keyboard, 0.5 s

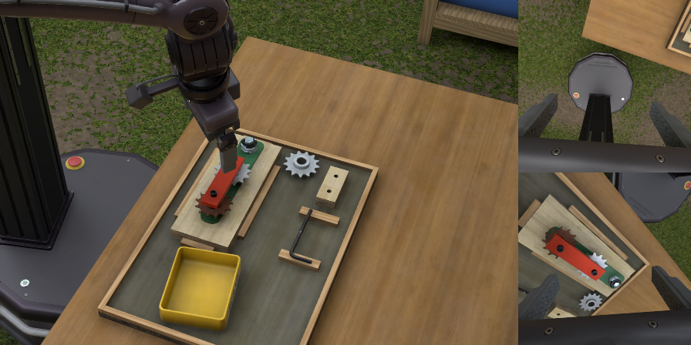R -59 811 850, 2 96 27, -47 -23 85, 110. L -88 642 1198, 0 100 0, -14 0 -99, 110. Camera 956, 1 72 69, 100 -1 0

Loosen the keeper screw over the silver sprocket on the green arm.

R> d20 r1 w22 k5 q16 l2
